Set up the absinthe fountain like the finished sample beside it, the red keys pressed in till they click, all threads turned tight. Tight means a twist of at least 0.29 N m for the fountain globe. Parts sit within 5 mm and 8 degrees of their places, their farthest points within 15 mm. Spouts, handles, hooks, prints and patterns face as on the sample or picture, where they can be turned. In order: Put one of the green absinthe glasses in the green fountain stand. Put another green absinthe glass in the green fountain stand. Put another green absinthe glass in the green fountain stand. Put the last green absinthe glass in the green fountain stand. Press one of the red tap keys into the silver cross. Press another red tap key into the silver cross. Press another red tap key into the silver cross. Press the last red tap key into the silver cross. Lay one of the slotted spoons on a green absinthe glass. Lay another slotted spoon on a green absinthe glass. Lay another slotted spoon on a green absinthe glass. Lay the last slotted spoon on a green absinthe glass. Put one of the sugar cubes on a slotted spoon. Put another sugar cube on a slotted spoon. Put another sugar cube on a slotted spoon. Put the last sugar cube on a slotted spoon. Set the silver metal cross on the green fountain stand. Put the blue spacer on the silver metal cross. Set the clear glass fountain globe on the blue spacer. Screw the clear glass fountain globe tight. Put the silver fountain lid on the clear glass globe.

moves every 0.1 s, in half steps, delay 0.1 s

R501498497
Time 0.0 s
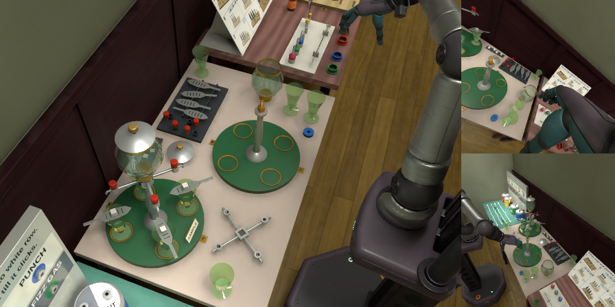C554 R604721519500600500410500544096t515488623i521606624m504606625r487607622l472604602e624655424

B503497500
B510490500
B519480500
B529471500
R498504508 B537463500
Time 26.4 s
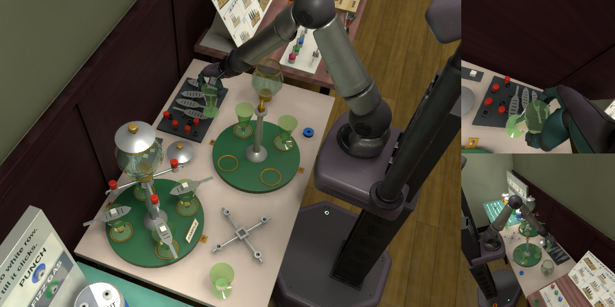C554 R492793525500600500424500564055t515513624i524582625m506583625r490543556l478542551e557671481

R533504352500492500500
R539504354
R545504357497494499500
R552506360
R555512365499496498500
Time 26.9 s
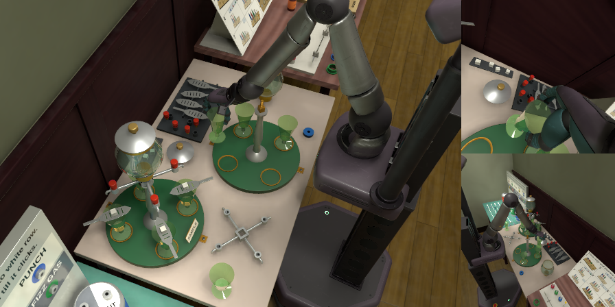C554 R498794496500600500421500561055t515513624i524582625m506583625r490543556l478542551e564665479

R552520386500496500500
R545530409
R531526443
hold
hold
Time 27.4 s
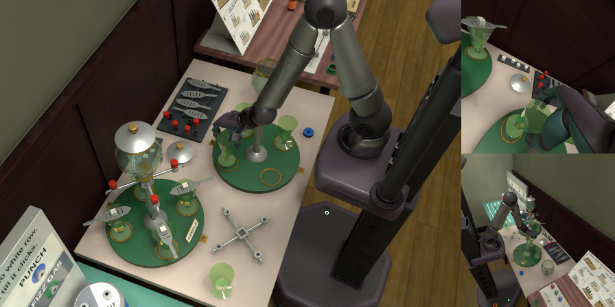C554 R506799477500600500420500559055t515513624i524582625m506583625r490543556l478542551e562665475

hold
hold
hold
R503508501
R503518501502500499500
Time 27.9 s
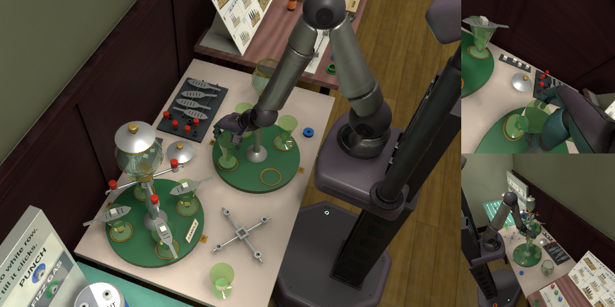C554 R507799476500600500419500559055t515513624i524582625m506583625r490543556l478542551e561666475

R503524501
R503524501
hold
R503508501501500502500
Rt502516498r500501499
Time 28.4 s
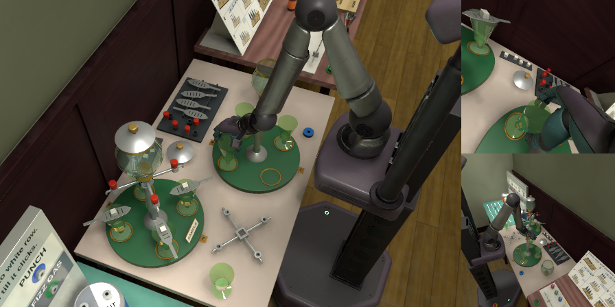C554 R507803476501600501419500559055t515513624i524582625m506583625r490543556l478542551e557669476

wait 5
R504498502
hold
hold
hold
hold
R503500501t500508499i499496500m500496499
Rt499500500i500500501m500499500
Rt500498500i500502500m500502500
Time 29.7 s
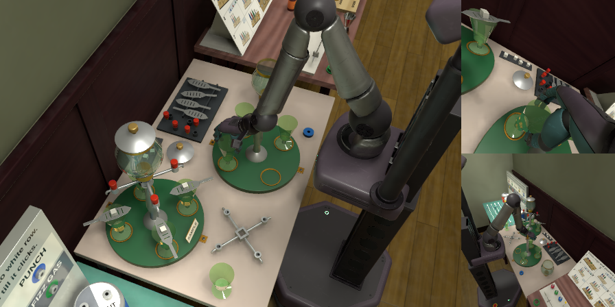C554 R507804476500600501419499559055t516512624i524583625m506583625r490543556l478542551e557669477

Rt500496500i500504500m500504500
Rt500490500i500510499m500511500r500499502l500499501
Rt500485500i500513500m500513500r500498505l500500503
Rt499488500r500499504l500499503
Rt499494500r500497504l501498506
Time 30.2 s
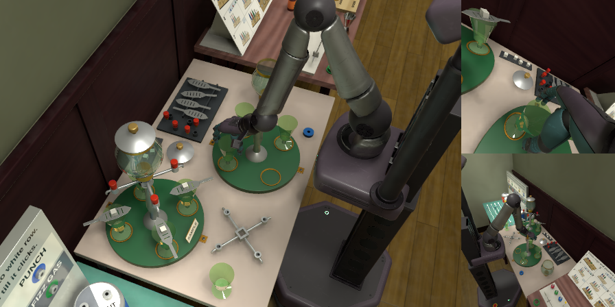C554 R507804476500600501419499559081t516499625i524595626m506595625r490542559l478541553e557669477

Rr500498504
Rt500501500l500500503
R503480501r500500502l500500502
R502450499r500500502
R498424478500498500500e569448455
